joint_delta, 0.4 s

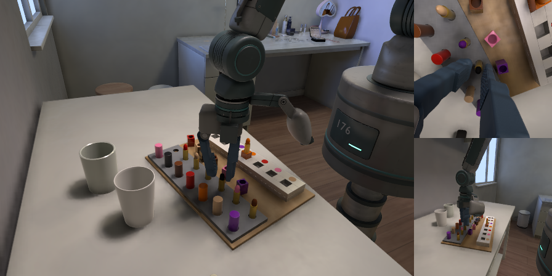R joints -6 46 107 0 26 -57, 555 53 62, 1 0 -100, -88 47 0, 20. Torso joints 248. Base. Camera 765 482 419, -31 -81 -50, -94 34 3

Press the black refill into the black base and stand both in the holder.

R500530492500477500500 B500500500
